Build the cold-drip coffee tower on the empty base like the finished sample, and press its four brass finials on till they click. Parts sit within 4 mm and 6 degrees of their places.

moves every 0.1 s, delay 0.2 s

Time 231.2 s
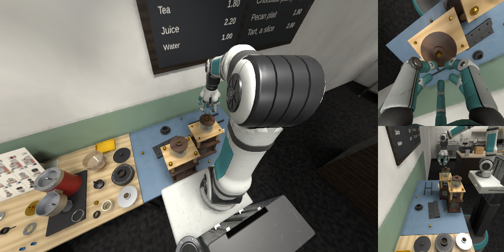C552 R530632388499600502450498587036t500474646i524492647m515521647r485521647l474492646e532531291 E475552

R489525543504501502500t500504499i494502497m496495498r504495497l506502498
R484530540504501502500t500509496i487504493m492489494r508489493l512504494
R481533538505501502500t500498502i504499502m502503502r498503502l497499502
R479535535505501503500t500495503
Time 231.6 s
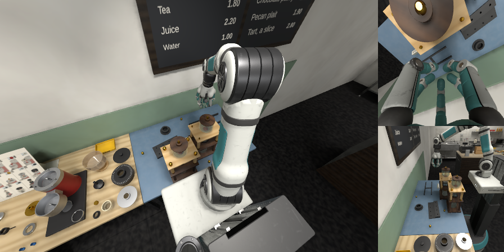C552 R526641407496600506452493587025t500478645i518494644m512516644r489516644l480494644e531536309 E475552

R478536532505501503500l491497505
R476538530505502503500t500497501m503504502
R475539529505502503500
R475539528506501503500r499501500
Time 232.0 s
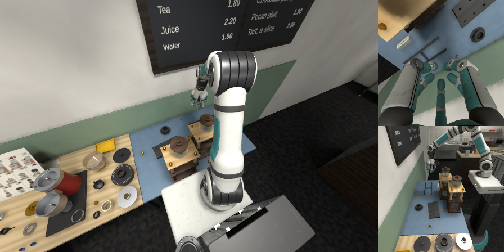C552 R516657423493599512453486587031t500476647i522493646m514519646r487519646l477493646e529544325 E475552

R474539528506501503500
R474539528505501503500
R474539527505501503500
R475539527505501503500
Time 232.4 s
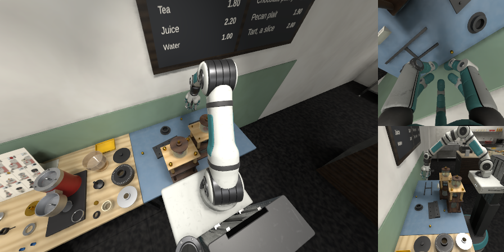C552 R505675436489598519456478587033t500475647i523493647m514520647r486520646l477493646e524555339 E475552

R475540526505501503500
R477542525505502503500
R478544524505501503500
R479545522504501503500
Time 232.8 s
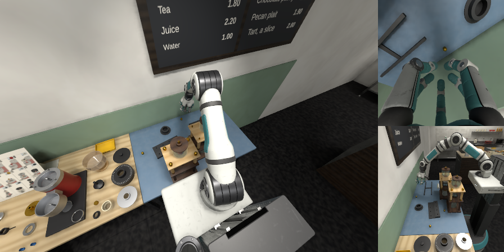C552 R494693448486596524459472587033t500475647i523493647m514520647r486520646l477493646e519569351 E475552

R482546519504501502500
R486547515504501502500
R489545511503501502500
R494535506
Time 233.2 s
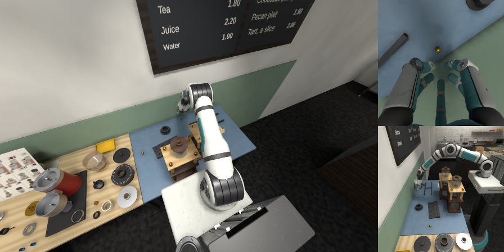C552 R486713458483594530461466586033t500475647i523493647m514520647r486520646l477493646e515589359 E475552

R498524501502500501500
R500512500
hold
hold
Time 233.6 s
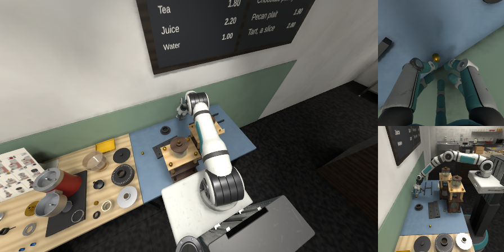C552 R483727460482593532462463585033t500475647i523493647m514520647r486520646l477493646e513603363 E475552

hold
hold
hold
R500498498
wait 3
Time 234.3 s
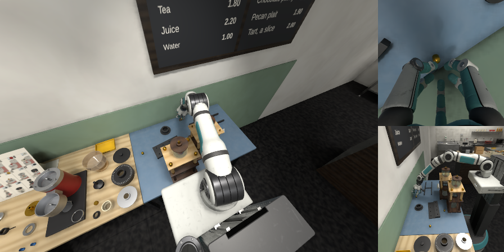C552 R483727460482593532462463585033t500475647i523493647m514520647r486520646l477493646e513604363 E475552

R501506499
R501513499
R501517499
R501518500
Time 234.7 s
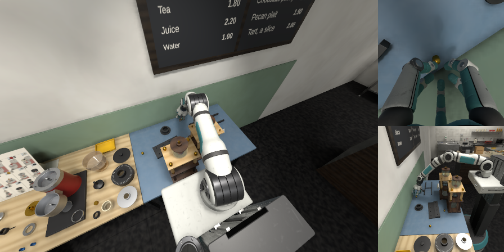C552 R483729460482593532462463585033t500475647i523493647m514520647r486520646l477493646e513604363 E475552

R501517499
R501513499
R501506499
hold
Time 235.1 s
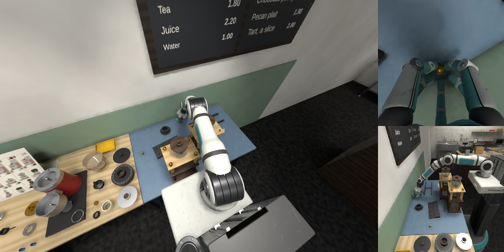C552 R483737460482593532462463585033t500475647i523493647m514520647r486520646l477493646e512611364 E475552

R500499499
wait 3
Rt500504500i497501500m498497500r502498500l503501500
Rt500507500i493502500m496494500r504495500l506502500
Rt500505500i495501500m497496500r506492500l510503500
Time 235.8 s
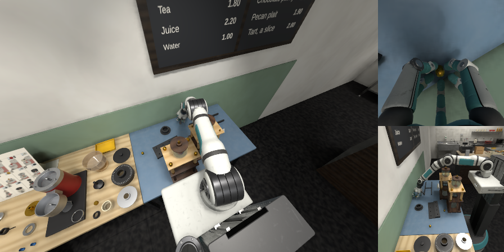C552 R483738460482593532462463585033t500476647i523493647m514520647r486520646l477493646e512613364 E475552

R501499499t500505500i495502500m497496500r503496500l505501500
Rt500505500i495502500m497496500r503496500l505501500
Rt500505498i494502497m496495497r503496497l506502497
Rt500510494i485505491m491488491r509488491l515505491
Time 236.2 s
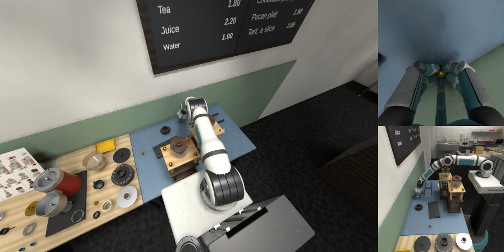C552 R483738460482593532462463585019t500482647i518494647m511515647r490514647l484495647e512613364 E475552

Rt500515490i478507484m487481484r513481485l522507484
R501494499500499500500t500515490i477507484m487481485r513482485l523507483
R502486499500498499500
R507475498500494498500
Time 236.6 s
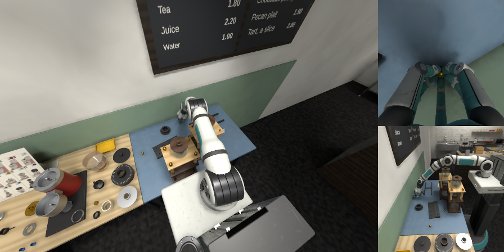C552 R483738460482593532462463585013t500486645i515496645m508512645r492511645l486495646e512613364 E475552

R514464495499489497500i478506485l522508485
R522457493498484496500
R527455491497481495500
R531455490496478495500
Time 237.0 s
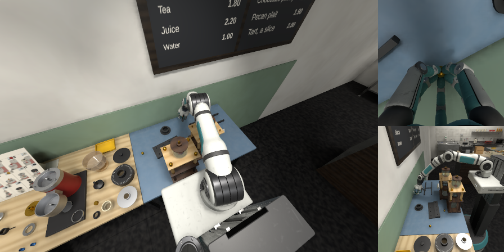C552 R487726459481594529451465580012t500486645i515496645m509512645r492511645l486495645e514604364 E475552

R531455489496475495500
R532456486496474495500
R531457482496473496500
R530459477496471497500
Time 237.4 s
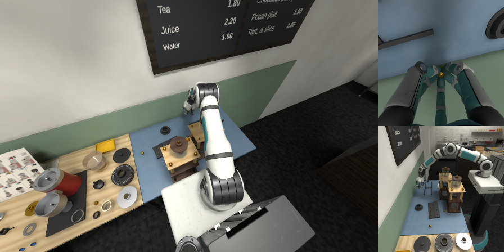C552 R500707454480596518424473560012t500486645i515496645m509512645r492511645l486495645e521589361 E475552

R529460474496470498500
R528461471496470499500
R527463468497470500500
R526465465497470501500
